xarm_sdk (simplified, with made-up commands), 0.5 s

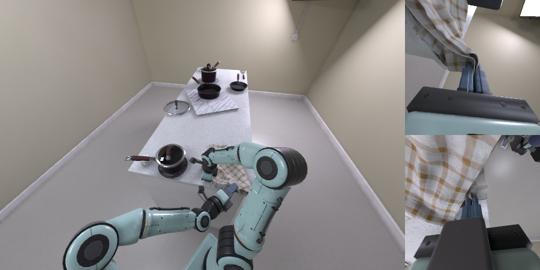R 240 -355 928, 9 -2 -100, -47 88 -6, 2. L 89 -372 1012, -10 -96 -26, -12 -24 96, 7. Camera 10 -61 1623, 48 -54 -69, -75 -67 0
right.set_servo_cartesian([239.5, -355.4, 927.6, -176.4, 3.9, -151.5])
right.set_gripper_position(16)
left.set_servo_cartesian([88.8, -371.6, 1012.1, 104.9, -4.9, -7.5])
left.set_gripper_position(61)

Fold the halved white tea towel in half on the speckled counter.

right.set_servo_cartesian([239.5, -353.6, 917.2, -176.5, 3.9, -151.6])
right.set_gripper_position(0)
left.set_servo_cartesian([88.8, -371.6, 1012.2, 104.9, -4.9, -7.5])
left.set_gripper_position(50)
